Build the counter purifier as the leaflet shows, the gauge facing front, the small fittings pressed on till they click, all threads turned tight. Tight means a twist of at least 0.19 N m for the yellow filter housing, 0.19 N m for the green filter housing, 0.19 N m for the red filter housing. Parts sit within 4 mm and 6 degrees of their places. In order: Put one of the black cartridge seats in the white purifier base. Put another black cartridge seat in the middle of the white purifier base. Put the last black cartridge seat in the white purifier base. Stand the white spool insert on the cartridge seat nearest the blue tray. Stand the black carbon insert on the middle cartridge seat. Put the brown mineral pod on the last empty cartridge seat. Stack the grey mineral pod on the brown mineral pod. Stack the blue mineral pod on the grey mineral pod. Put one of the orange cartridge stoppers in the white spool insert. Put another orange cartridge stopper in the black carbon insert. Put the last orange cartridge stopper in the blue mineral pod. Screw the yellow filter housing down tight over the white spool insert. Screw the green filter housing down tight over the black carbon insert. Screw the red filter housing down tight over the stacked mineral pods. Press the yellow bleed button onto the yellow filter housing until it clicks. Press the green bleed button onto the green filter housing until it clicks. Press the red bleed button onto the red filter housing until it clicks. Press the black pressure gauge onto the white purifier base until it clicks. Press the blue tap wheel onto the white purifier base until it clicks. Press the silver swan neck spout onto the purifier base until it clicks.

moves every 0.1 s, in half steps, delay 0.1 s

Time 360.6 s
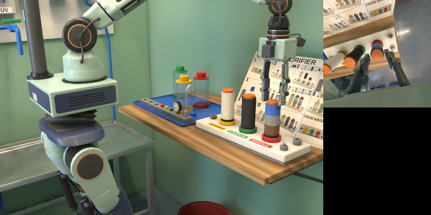C518 R585577512500600500554500416051e508477540

R489458519500490500500
R477446540500478500500
R463444563500466500500
R454452578500458500500
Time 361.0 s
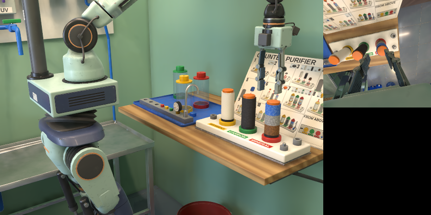C518 R582568518500600500563500423051e504472542

R449462588500454502505
R447472591500454502500
R445478593502450502500
R445480593502450502500e448464524
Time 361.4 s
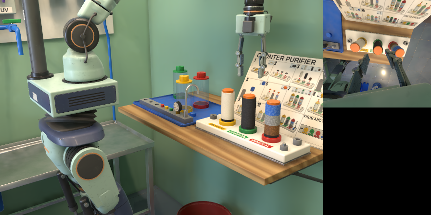C518 R570560537500600500586500449056e491460548

R445484593500452502500
R445490595500452502500
R445492593500450502500
R445494593500450502500
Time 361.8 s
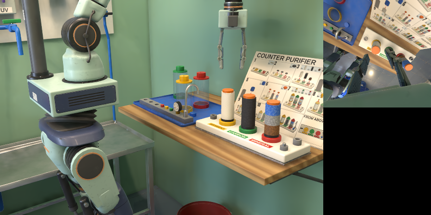C518 R558557558500600500599500484056e480452553

R445496595500450502500
R445498595500450500500
R445500593502452500500
R443504595502450502500
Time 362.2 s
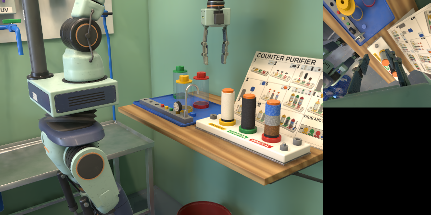C518 R546556578500600499598500522056e472449556

R445506593500450502500
R446510597500450502500
R445514593500452500500
R445520593502450502500e488508531
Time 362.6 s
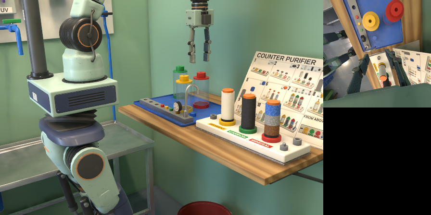C518 R534558598500600499583501556056e468448559

R447526589502452502500e495510535
R452534582502458500500
R463536565500466500500
R479534536500480500500
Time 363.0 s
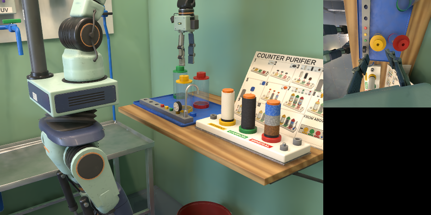C518 R523564617500600499560501580056e466450566

R491526515
hold
R500502500502500500500
hold
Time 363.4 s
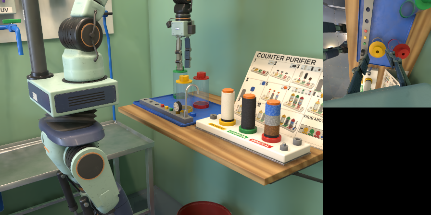C518 R521568620500600499555501584056e468452570

R500500500
R500506500
R500520500
R502534498
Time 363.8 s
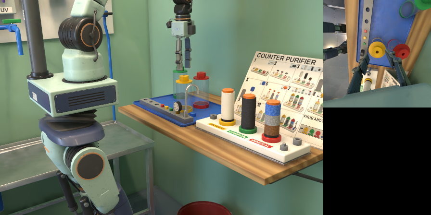C518 R521569620500600500555500584056e468452570

R502544498
R500542498
R500530500
R500518500
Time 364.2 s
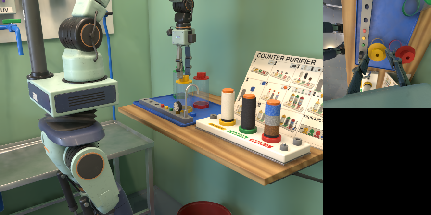C518 R521578620500600500555501584056e471455572

hold
hold
R500498500500500500460
R500500500500500500460
